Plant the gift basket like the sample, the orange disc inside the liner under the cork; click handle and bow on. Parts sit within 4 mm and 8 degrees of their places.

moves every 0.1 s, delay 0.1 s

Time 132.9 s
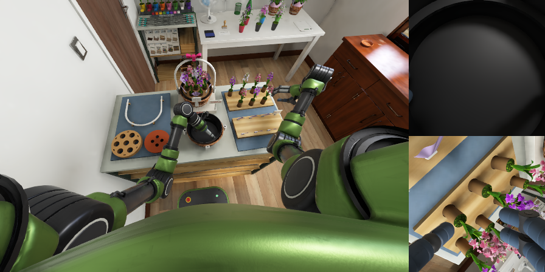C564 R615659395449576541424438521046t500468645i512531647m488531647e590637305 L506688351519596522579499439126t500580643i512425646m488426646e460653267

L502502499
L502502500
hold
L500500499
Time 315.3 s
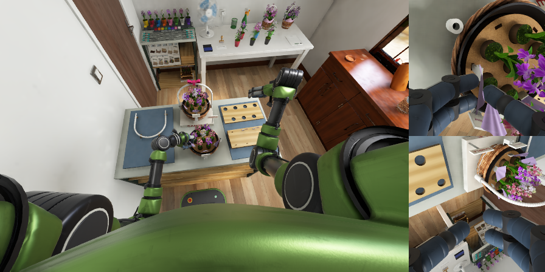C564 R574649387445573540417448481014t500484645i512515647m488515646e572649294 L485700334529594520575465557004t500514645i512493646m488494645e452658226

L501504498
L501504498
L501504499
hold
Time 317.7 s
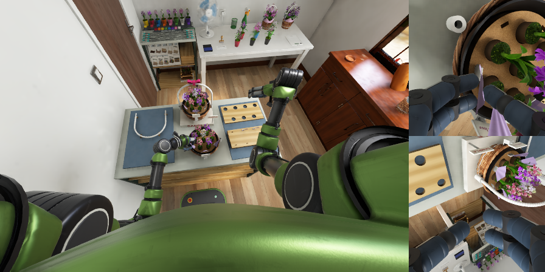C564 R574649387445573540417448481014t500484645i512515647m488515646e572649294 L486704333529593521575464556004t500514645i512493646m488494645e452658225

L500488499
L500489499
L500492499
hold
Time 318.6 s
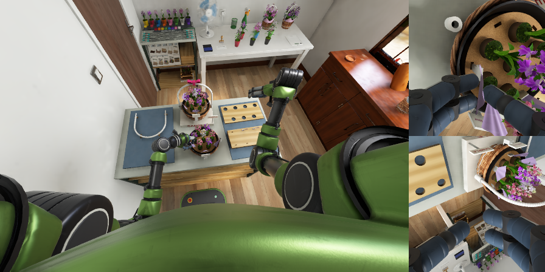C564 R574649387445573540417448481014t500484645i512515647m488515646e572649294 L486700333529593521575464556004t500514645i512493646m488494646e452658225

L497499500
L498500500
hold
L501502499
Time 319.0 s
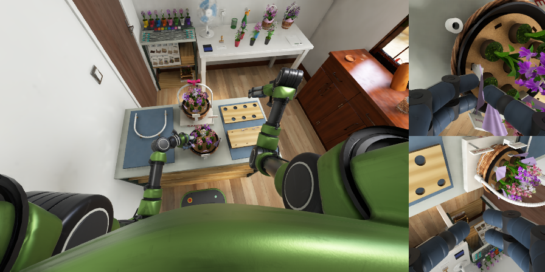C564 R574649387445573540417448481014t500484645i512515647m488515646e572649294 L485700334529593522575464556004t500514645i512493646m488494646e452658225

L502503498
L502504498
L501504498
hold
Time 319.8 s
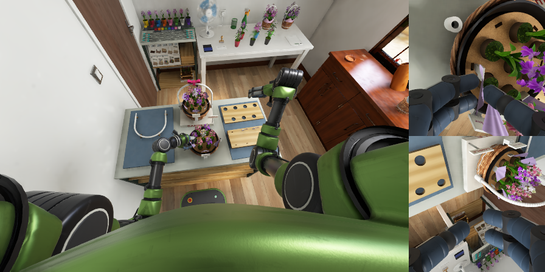C564 R574649387445573540417448481014t500484645i512515647m488515646e572649294 L486701334530593522574463556004t500514645i512493646m488494645e452658225

L500496499
hold
hold
hold
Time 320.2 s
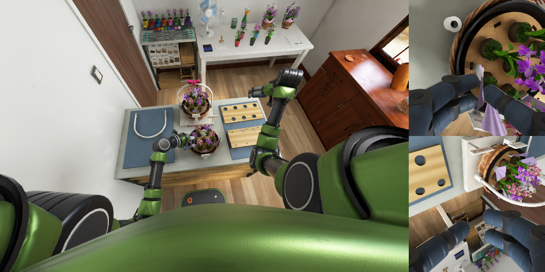C564 R574649387445573540417448481014t500484645i512515647m488515646e572649294 L486700333529593521575464556004t500514645i512493646m488494645e452658225

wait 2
L497499498
L496499497
hold
L498501498
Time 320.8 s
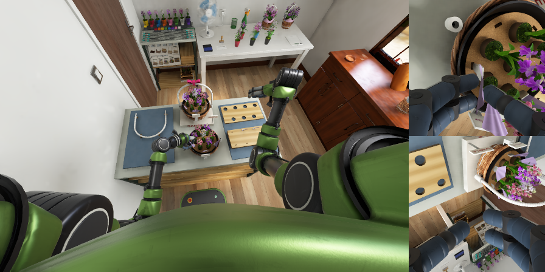C564 R574649387445573540417448481014t500484645i512515647m488515646e572649294 L485700333529593521575464556004t500514645i512493646m488494645e452658225

L500502499
L501504499
L502504499
hold
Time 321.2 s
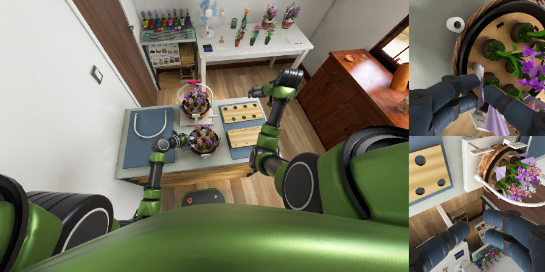C564 R574649387445573540417448481014t500484645i512515647m488515646e572649294 L485701333529593522575464556004t500514645i512493646m488494645e452658225

L500502498
hold
hold
L500500499
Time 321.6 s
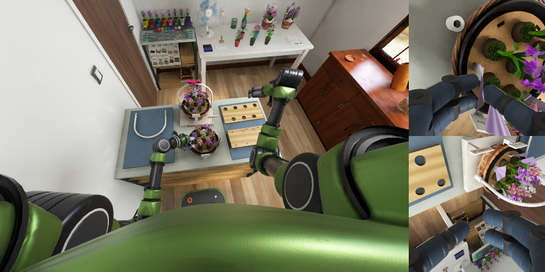C564 R574649387445573540417448481014t500484645i512515647m488515646e572649294 L485702333529593522575464556004t500514645i512493646m488494645e452658224

hold
hold
L499503500500501500500
L499507500499501500500
L499510501498501500500
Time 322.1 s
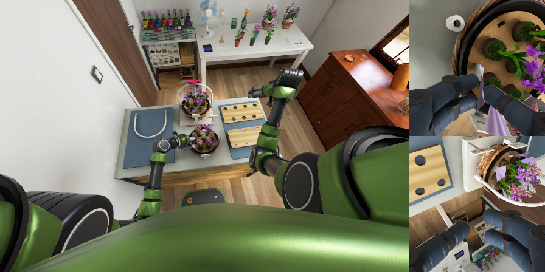C564 R574649387445573540417448481014t500484645i512515647m488515646e572649294 L485702333529593521575464555004t500514645i512493646m488494645e452658225

L500509501
L500506500
hold
hold
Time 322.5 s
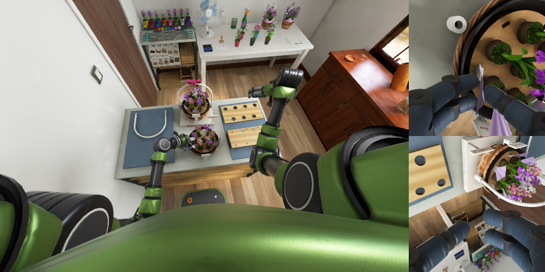C564 R574649387445573540417448481014t500484645i512515647m488515646e572649294 L485705333530594519575465556004t500514645i512493646m488494645e452658226

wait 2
Lt500495498i500504498m500504498
Lt500498499i500501499m500501499
Lt500501500i500499500m500499500
Lt500502500i500498500m500498500
Lt500503500i500497500m500497500
Li500498500m500498500
Lt500501500i500497500m500497500
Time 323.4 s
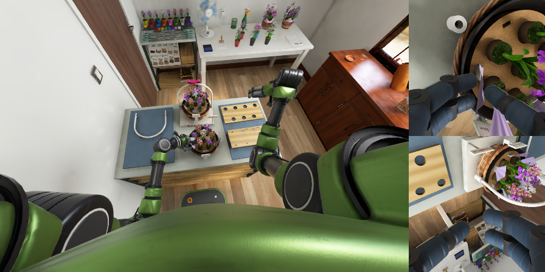C564 R574649387445573540417448481014t500484645i512515647m488515646e572649294 L485705333530594519575465556009t500517645i512491646m488491645e452658226

Lt500499500i500495500m500495500
R500500498500501500500 L499498499m500495501
R500507496499504501500 L497491497i500496501
R501516494497510502500 L493482495
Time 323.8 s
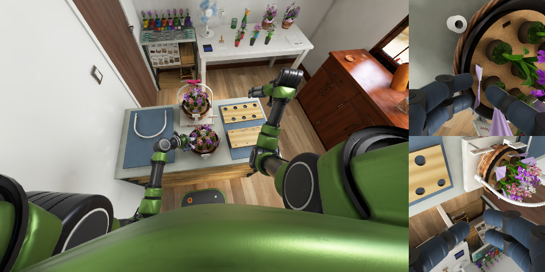C564 R574649387445573540417448482014t500484645i512515647m488515646e572649293 L485705333530594519575465556013t500517645i512486646m488487646e452658226

R503528490495517504500 L488475494500497501500
R505539486493524506500 L482473494499493501500
R506548483491529507500 L469481499498486502500
R507555481490532508500 L456493505496478503500
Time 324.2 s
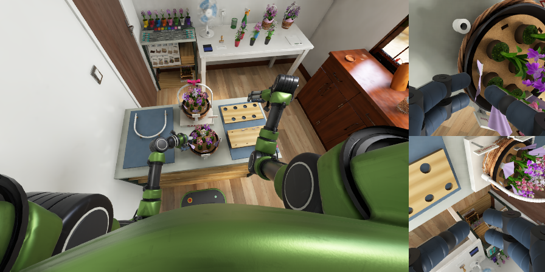C564 R575659384450573546418443502014t500484645i512515647m488515646e570652285 L481697332528594520573465559014t500516645i512485647m488486646e453658223

R507558480489534508500 L444508511495472504500
R507559480489535508500 L438519516495469505500
R506559480489535508500 L435527518494469506500
R506559479489535507500 L434530519494469506500
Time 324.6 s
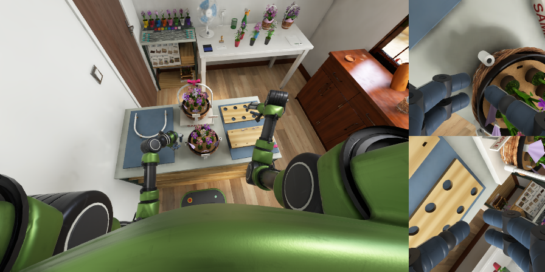C564 R578679379463576554433438541014t500484645i512515647m488515646e567656276 L462700336517596522551472581014t500516645i512485647m488486646e454658225

R506559479489535507500 L434531519494469506500
R507558480490535507500 L436531519495470506500
R506554482491532507500 L441528517496473506500
R505548484492529506500 L449524515496477505500
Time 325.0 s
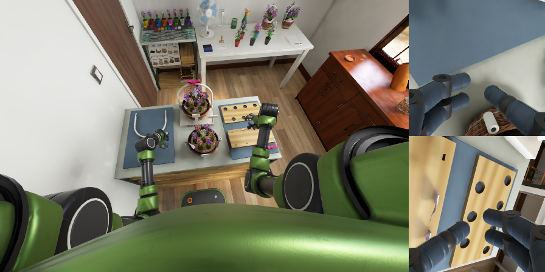C564 R581699372480580556461441571014t500484645i512515647m488515646e566657269 L440711342504598518521481596014t500516645i512485647m488486646e454658232

R504537488493522504500 L461518511497483504500
R503526491495516503500 L472513508498488503500
R501515495 L485508504
R500506497499504501500
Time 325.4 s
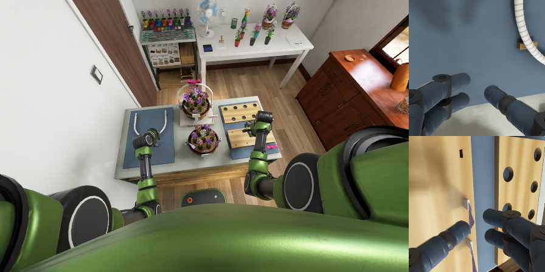C564 R583712368490584554484445582014t500484645i512515647m488515646e566657268 L427717346497599515502485599014t500516645i512485647m488486646e453659237

R500501498 L498500499500499501500
hold
hold
hold
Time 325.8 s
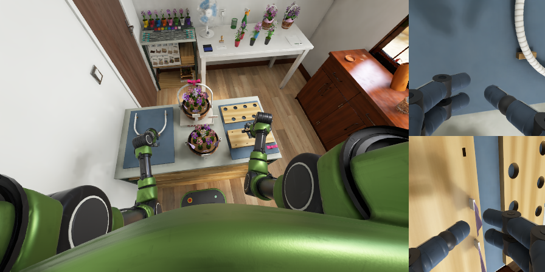C564 R583713368491584554486446583014t500484645i512515647m488515646e566657269 L426718346496599515501486599014t500516645i512485647m488486646e452659238

hold
hold
R501500500
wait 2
R500499499
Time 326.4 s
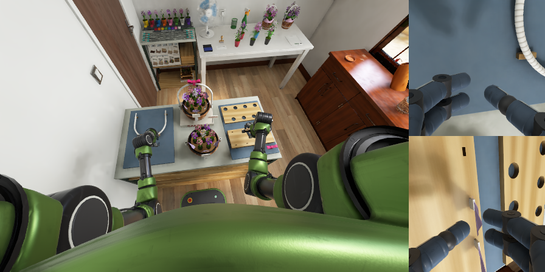C564 R583713368490584553486446583014t500484645i512515647m488515646e566657269 L426718346496599515501486599014t500516645i512485647m488486646e452659238

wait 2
R499508504
R498516508
R498520511
R498517510
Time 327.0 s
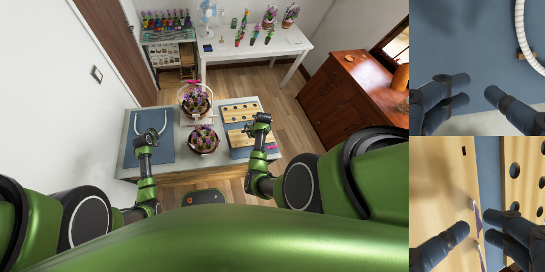C564 R583717370490584553486446583014t500484645i512515647m488515646e566657271 L426718346496599515501485599014t500516645i512485647m488486646e452659238

R499511506
hold
hold
hold
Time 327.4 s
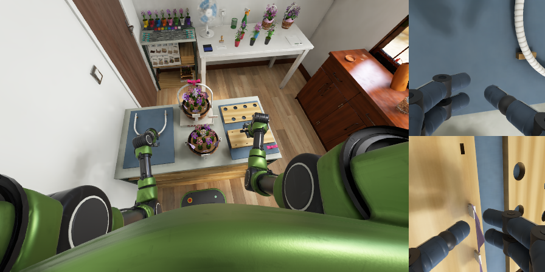C564 R582721372490584553486446583014t500484645i512515647m488515646e566656273 L426718346496599514501486599014t500516645i512485647m488486646e452659237

Rt500504500i500496500m500497500 Lt500505501i500495500m500495500
Rt500505500i500495500m500496500 Lt500507501i500493500m500492500
Ri500495500m500496500 Lm500493500
Rt500505500i500495500m500496500
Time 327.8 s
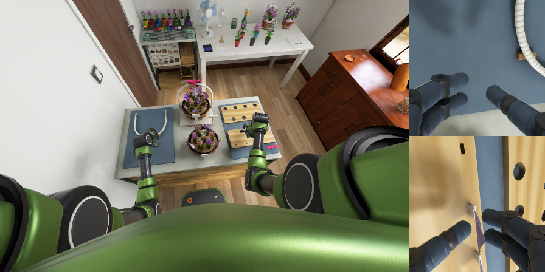C564 R582721372490584553486446583007t500488645i512512647m488512646e566656273 L426718346496599514501486599023t500521646i512481647m488481646e452659238

Rt500505500i500495500m500495500
Rt500501500i500494500m500500501
Rt500502499i500498499m500499499
Rt500505497i500496498m500496498
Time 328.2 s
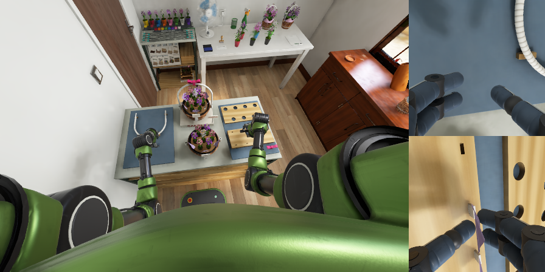C564 R582721372490584554486446583003t500490646i512509647m488511647e566656273 L426718346496599515501486599028t500523646i512478647m488478647e453659238

Rt500509496i500494497m500493497
Ri500493496
R500498499m500493497
R500490499i500493497
R500481499
R498473499500497500500
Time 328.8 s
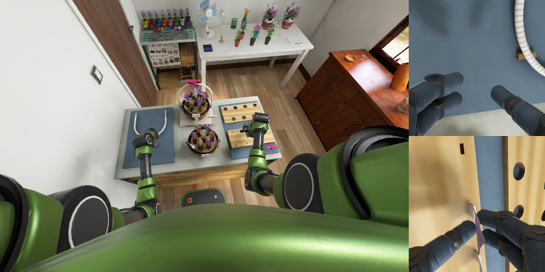C564 R582719372491584554486446583001t500491645i512508646m488510646e566656273 L426718346496599514501486599028t500523646i512478647m488478647e452659238

R496470499500492499500
R491468499500484499500
R485467499500476499500
R478469498500470499500
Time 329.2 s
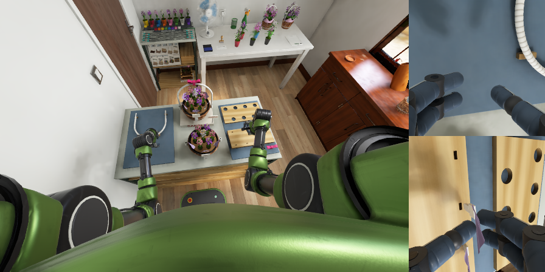C564 R580709372485584552476446581001t500491645i512508647m488510646e566656273 L426718346496599514501486599028t500523646i512478647m488478647e452659238

R472472498500466499500
R468477497500464499500
R465480498500463499500
R464482497499463499500
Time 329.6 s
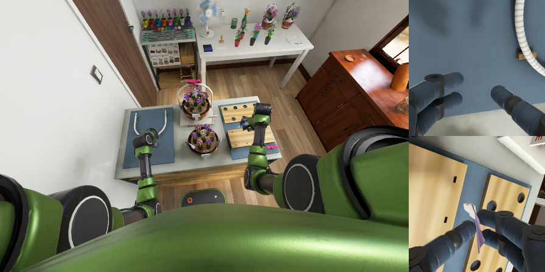C564 R571700371467584542446446565001t500491645i512508647m488510646e565656275 L426718346496599514501486599028t500523646i512478647m488478647e452659238

R463483497499464499500
R463484497499464499500
R463485497500464499500
R462484497500463500500
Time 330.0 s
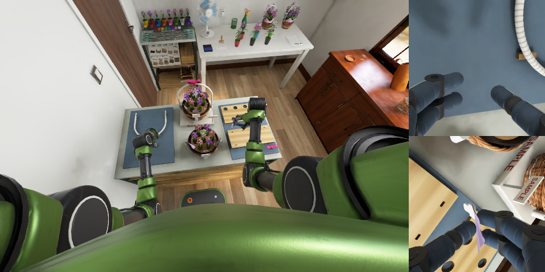C564 R558694370454585524423448537001t500491645i512508647m488510646e563655279 L426718346496599514501486599028t500523646i512478647m488478647e452659238

R462485497500463500500
R462486496500463499500
R462487496500464499500
R462489496500464499500
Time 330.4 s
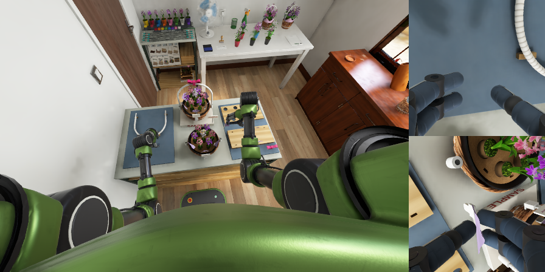C564 R545690369449586502414449500001t500491645i512508647m488510646e560653284 L426718346496599514501486599028t500523646i512478647m488478647e453659238

R462493496500464499500
R464500495500464500500
R467507494500466500500
R474515493500472500500
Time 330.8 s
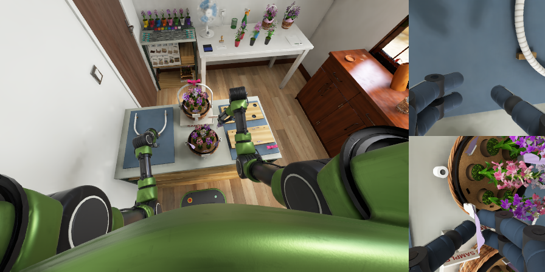C564 R532688367454586481421450464001t500491645i512508647m488510646e556651288 L426718346496599514501486599028t500523646i512478647m488478647e453659237

R481521494500479500500
R490524496500488500500
R496522497500494500500
R500515498
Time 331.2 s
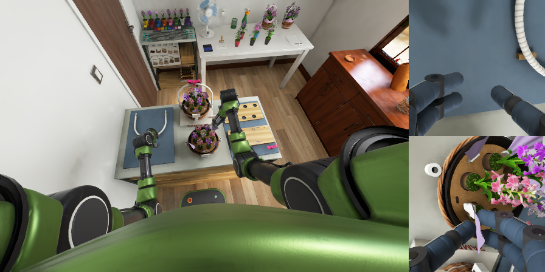C564 R526695365460586470432450447001t500491645i512508647m488510646e554651289 L426718346496599514501486599028t500523646i512478647m488478647e453659237

hold
R500502499
hold
hold
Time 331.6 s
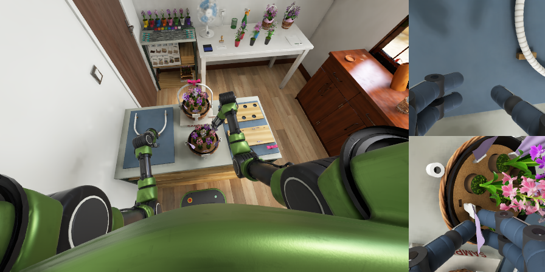C564 R526698365460586469432450446001t500491645i512508647m488510646e554651288 L426718346496599514501486599028t500523646i512478647m488478647e453659237

hold
R504501499
R507503499
R507504498
R504503498
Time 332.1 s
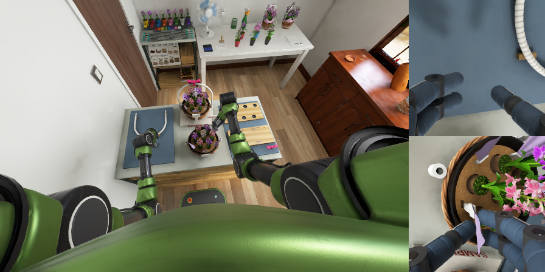C564 R527699365460586469432450446001t500491645i512508647m488510646e555652288 L426718346496599514501486599028t500523646i512478647m488478647e453659237

R500503499
R498503499
R498503499
R499503499
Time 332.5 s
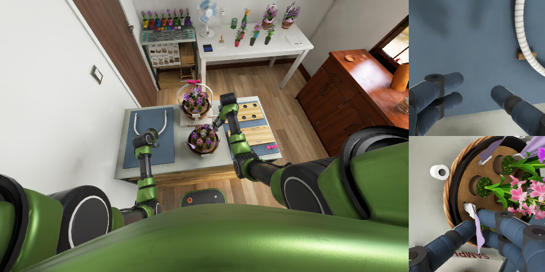C564 R527700365460586469432450446001t500491645i512508647m488510646e555652288 L426718346496599515501486599028t500523646i512478647m488478647e453659237

hold
R500501499
hold
hold
hold
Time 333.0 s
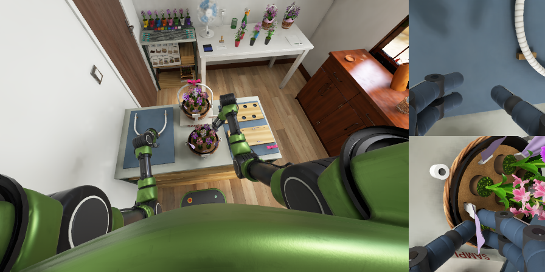C564 R527701365460586469432450446001t500491645i512508647m488510646e555652288 L426718346496599515501486599028t500523646i512478647m488478647e453659237

R500503499500500499500
R500507498501500499500
R499510498501500498500
R499510498
hold
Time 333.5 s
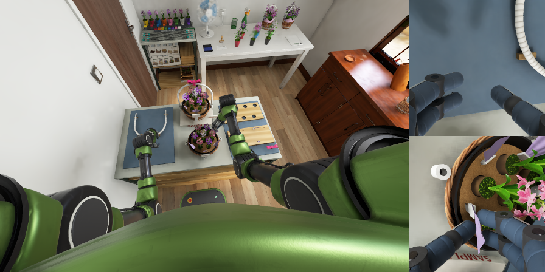C564 R527704364461587470432451446001t500491645i512508647m488510646e555652287 L426718346496599514501486599028t500523646i512478647m488478647e453659237

R501503498
hold
hold
hold
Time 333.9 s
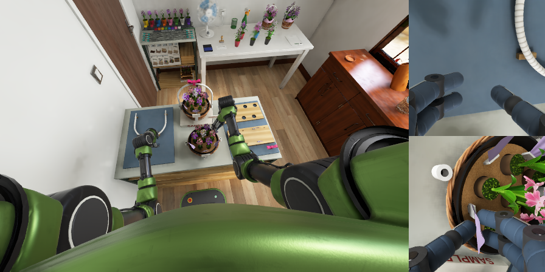C564 R527705364462587470431452446001t500491645i512508647m488510646e555652287 L426718346496599514501486599028t500523646i512478647m488478647e453659237

Rt500506498i500495498m500495498
Rt500502499i500498499m500498499
Rt500499500i500501500m500501500
Rt500498500i500502500m500502500
Rt500497500i500503500m500503500
Rt500496500i500504500m500504500
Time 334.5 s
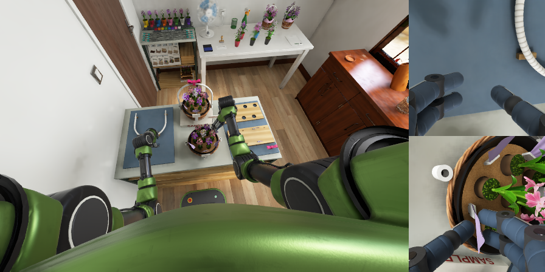C564 R527705364462587470431452446006t500488645i512510647m488512646e555652287 L426718346496599514501486599028t500523646i512478647m488478647e453659237

hold
Rt500497500i500504500m500501500
Ri500502500
hold
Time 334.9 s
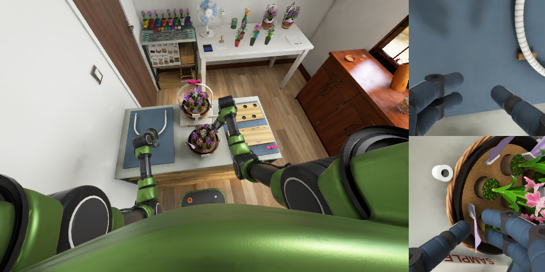C564 R527705364462587470431452446013t500485645i512514647m488515646e555652287 L426718346496599514501486599028t500523646i512478647m488478647e453659237

Rm500501500
Rm500501500
R501498500
R504491502
R508482505
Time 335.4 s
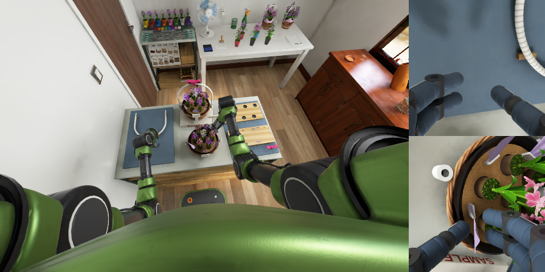C564 R527704365462587470431452446013t500484645i512515647m488515646e555652287 L426718346496599514501486599028t500523646i512478647m488478647e453659237

R512475506501503500500
R517473506501508500500
R523475504502516500500
R530480500503524500500
